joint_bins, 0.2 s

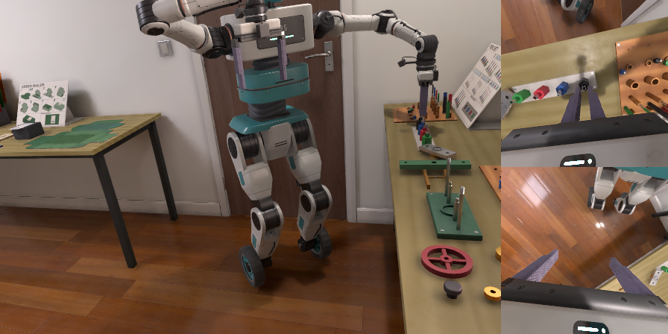R joints 120 50 -98 113 -66 97 -117, 388 -209 1076, 0 0 -100, 0 100 0, 128. L joints 27 85 -43 102 82 -76 62, 366 485 818, 0 0 -100, -71 71 0, 17. Torso joints 361. Base. Camera 1389 -687 1264, -86 34 -39, 42 90 -13

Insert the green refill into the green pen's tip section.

128 128 128 128 128 128 128 255 131 134 131 131 134 123 126 34 128 128 128 128
